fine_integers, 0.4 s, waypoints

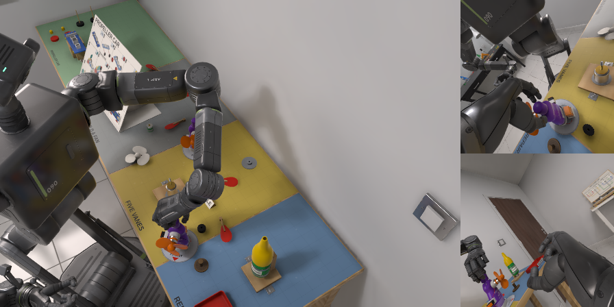R 197 -189 101, 68 73 4, 66 -63 41, 20, tips 17 22 106, 17 72 108, 6 44 74, -10 41 66, -21 39 59. L 348 80 159, 2 1 -100, 90 44 2, 38, tips 15 -20 124, 24 -73 125, 6 -73 125, -10 -40 66, -21 -39 59. Base. Camera 740 -387 1168, -27 58 -77, 91 42 0
19692,-18921,10115,-16252,-11632,-20309,2042,1703,2231,10625,1664,7173,10772,634,4374,7403,-975,4052,6578,-2128,3868,5938,34805,7983,15891,16580,26574,229,3796,1523,-2018,12448,2387,-7334,12521,573,-7295,12492,-1024,-4036,6559,-2129,-3859,5868,0,0,0

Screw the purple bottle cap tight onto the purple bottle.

19666,-18860,9993,-16267,-11633,-20302,2054,1694,2150,10706,1673,7233,10787,635,4375,7414,-983,4087,6509,-2086,3878,5925,34577,7960,15736,3306,31165,186,3805,1562,-2087,12446,2385,-7343,12519,673,-7296,12493,-1037,-4064,6542,-2081,-3865,5878,-1,7,-3
